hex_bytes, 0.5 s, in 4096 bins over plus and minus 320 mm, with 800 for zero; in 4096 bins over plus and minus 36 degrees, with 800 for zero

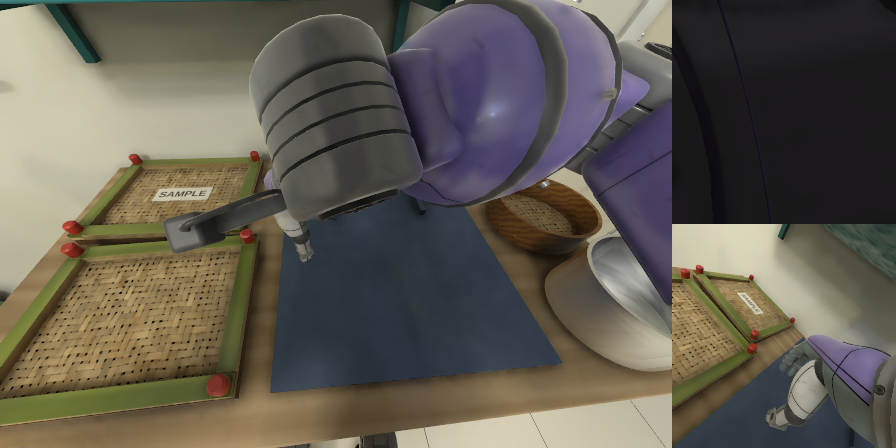R -56 252 195, 0 100 1, -40 -1 92, 60, tips 15 9 124, 24 84 125, 6 84 125, -10 40 66. L -537 195 -55, 24 94 25, -65 34 -67, 92, tips 15 7 125, 21 -100 126, 4 -100 125, -12 -101 122. Base. Head -5 50. Camera 386, 0 77 64, 100 0 0

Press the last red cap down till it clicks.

77B7487A97F88076D85E68008008008008008008008008008008008008008008008008008000A4800800800800800800800800800800800800800800800800800
